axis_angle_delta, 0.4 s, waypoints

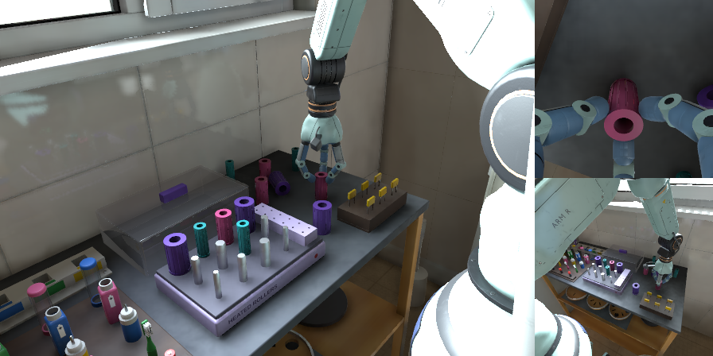R 464 -236 821, 0 0 -100, 100 4 0, 28, tips 0 -22 146, 19 11 146, -19 11 146. Base. Camera -95 445 1272, 66 -60 -46, -69 -72 -5

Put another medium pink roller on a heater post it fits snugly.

position: 0.0 0.3 3.8; gripper: 0.9; thumb: 0.0 1.3 -0.7; index: -1.7 -1.0 -1.0; middle: 1.8 -0.9 -1.1
base: 0.0 0.0 0.0
